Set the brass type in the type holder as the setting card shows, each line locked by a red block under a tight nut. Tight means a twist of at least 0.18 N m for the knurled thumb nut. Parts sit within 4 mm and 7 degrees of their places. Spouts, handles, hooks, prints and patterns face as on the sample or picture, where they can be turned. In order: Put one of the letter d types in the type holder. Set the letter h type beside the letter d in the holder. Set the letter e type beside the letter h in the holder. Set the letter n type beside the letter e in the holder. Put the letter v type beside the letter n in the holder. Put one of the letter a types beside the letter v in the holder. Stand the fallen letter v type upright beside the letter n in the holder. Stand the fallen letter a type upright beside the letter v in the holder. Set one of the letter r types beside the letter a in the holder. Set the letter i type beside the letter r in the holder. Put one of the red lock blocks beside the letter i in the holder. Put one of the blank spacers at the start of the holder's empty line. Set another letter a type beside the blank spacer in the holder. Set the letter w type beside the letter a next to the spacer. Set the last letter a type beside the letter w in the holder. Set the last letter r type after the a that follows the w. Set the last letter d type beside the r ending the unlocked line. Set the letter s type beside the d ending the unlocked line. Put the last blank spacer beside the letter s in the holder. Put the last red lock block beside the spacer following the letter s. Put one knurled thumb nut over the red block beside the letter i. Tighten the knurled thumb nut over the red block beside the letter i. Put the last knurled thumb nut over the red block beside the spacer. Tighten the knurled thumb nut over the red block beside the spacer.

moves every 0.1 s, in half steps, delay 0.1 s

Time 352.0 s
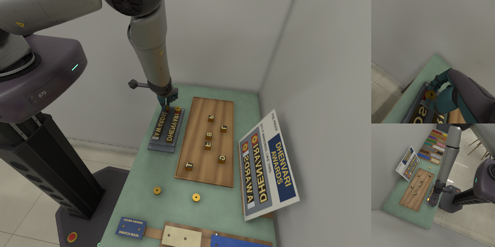C547 R482642405500600499510501599018t516529624i525561626m506564625r490540565l479540558e483515331

R500498500502528499500r500500497l501500497e504470562
R503498500500552500500r500500497
R503498500500570500500m500488495l500500498
R506496498499572498500t502516495i498491497m500492497
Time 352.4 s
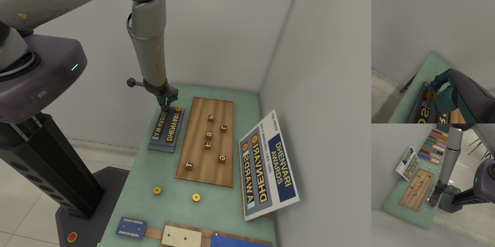C547 R481642406499600500531500595017t513530624i524559626m506563625r490540561l479540555e483509343

R506496498500556497500t502505499i500498499m500497499r500500501l500500501
R506498495500536497500t502499500i500502500m499501500
R505498496500516497500t502497500i500505500m499503500
R502498496499498498500t502496500i500507500m500505500r500500501
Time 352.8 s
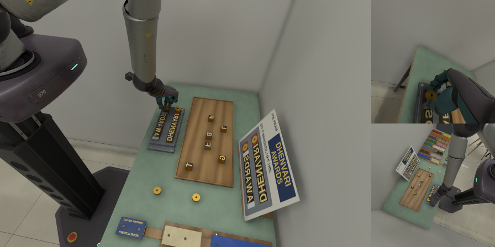C547 R482641405500600500554500584022t514527625i524563626m506565625r490540562l479540556e483507354

R499498498500470500500t501494500i500510500m500506500r500500502l500500502
R497498500500444500500t501506500i499499500m501495500r500500504l500499503
R497500500500428500500t500507500i499499500m500495500
R497498497500428500500i499498500m500494500
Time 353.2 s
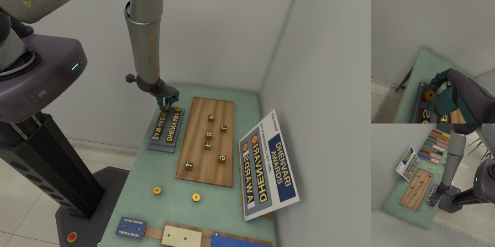C547 R482641406500600500533500594024t515527625i524566626m506564626r490540566l479539559e483509345

R500498497499450498500t500501499m500494499
Rt500503499i500498499m500499499
R502498499t499512497i500493499m500495498r500501499
Rt501519495i499490498m500493497r500500497l501500497
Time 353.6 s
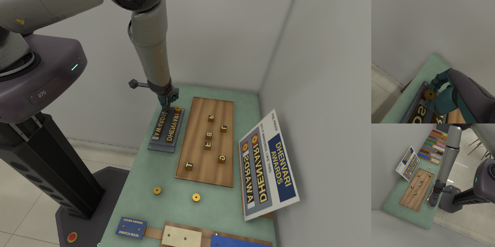C547 R482641405501600499512501599022t516527625i523566625m506563625r490540566l479539559e483513333

Rt500513497i500495499m500495498
Rt501514496i499494498m500494498r500500497
Rt501516495i499493497m499493497r500500497l501500497
R497498500500498500500t502517495r500500497
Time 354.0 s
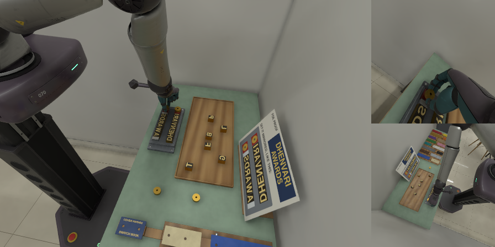C547 R482641405500600499512501599019t515529624i524564625m507562625r491540562l479539556e483514332

R496498501i499493498r500500497
Rr500500497l500500498
Rt502519494i499492498m500492497
Rt503522493i499491497m500491496r499501498l500501498
Rt503524492i498489497m500490496r499501498
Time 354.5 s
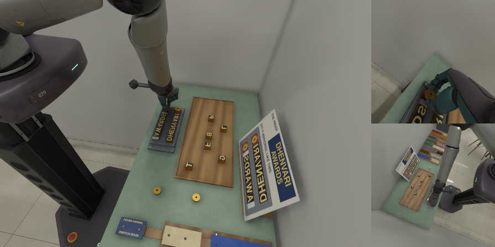C547 R482641405500600499511501599018t515530624i524563625m506562625r490540558l479540552e483514332

Rl500501499
Rr500501499l500501499
R496498501501512502500
R494498502501532502500
R496498501502548499500r500501499l500501499
R497498503502558499500t505523492i499491497m499491496l500501500
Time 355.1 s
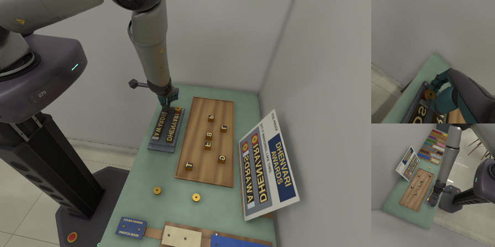C547 R482641405499600500520500598018t513529624i523563625m506562625r490541557l479541551e483510340

R498498501500552497500t504511497i500496499m500495498
R500498500499538498500t503500500i500501500m500499500r500499501l500499501
Rt503498500i500504500m500502500l500499500
R500498497499508498500t503497500i500506500m500504500
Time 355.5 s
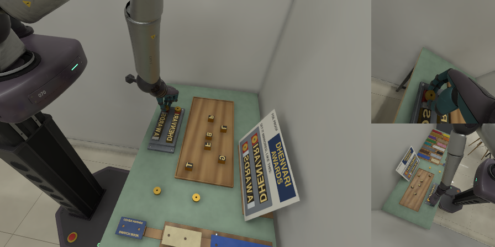C547 R482641406500600500544500590021t510527625i523562625m506563626r490541557l478541551e483507353

R497498497500488500500t504496500i500508501m500507500r500500502l500500502
R497498500500466500500t503500500i500502501m500503500r500499504l501499506
R497498500500448500500t502503500i500496500m500495500r500500509l501499508
R497500497500440500500t501503500m500495500l501499506
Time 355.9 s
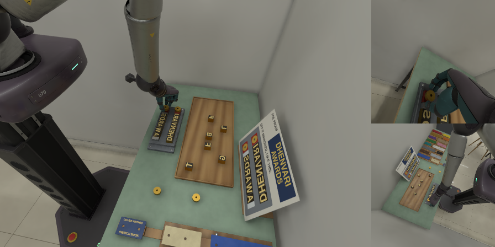C547 R482641406500600500536500593029t515524625i523568626m506568625r490540560l478540555e483508347

R499498496500450500500i500493500m500495500
R502498496i500495500m500494500
Ri500495500m500499500
Rt500506499i500497499m500498499
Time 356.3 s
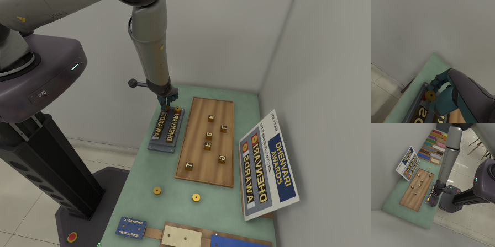C547 R482641406500600499512501599022t515525625i524562626m506562626r490540566l479539559e483514333

Rt501515496i499493497m500495496r500500497l500500498
Rt502523493i498490496m499490495
Rt502524492i498488495m499490495l501500497
R499498498t502519495i498489497m500492497r500500497
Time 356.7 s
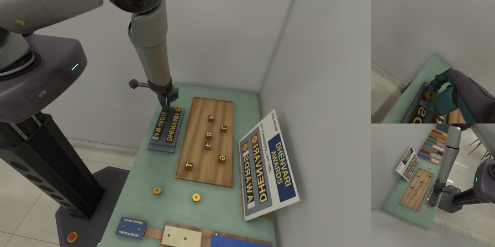C547 R482641406500600499511501599018t515528624i524562625m506561625r490540564l479539558e483514332

R497498500500512500500t502516496i498491497m500493498l501501497
R497498500500532500500r500500497e501462581
R497498500500550500500i498490497r499500497l500500498
R499498498500560497500t503516496i499491497l500500498
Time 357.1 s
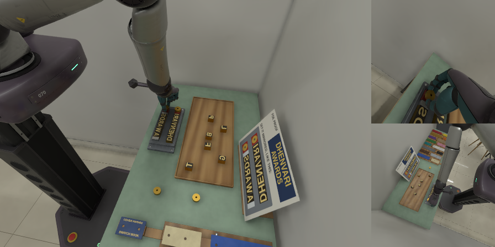C547 R482641406499600500520500598019t513527624i523561625m506561625r491540561l479540555e483510341

R500498497500554497500t503508498i500496499m500496498r500500499l500500499
R502498496500540497500t502500500i500502500m500500499r501500502l500500501
Rt501498500i500505501m500502500r501500502
R502498496499506498500t501496500i500506500m500504500
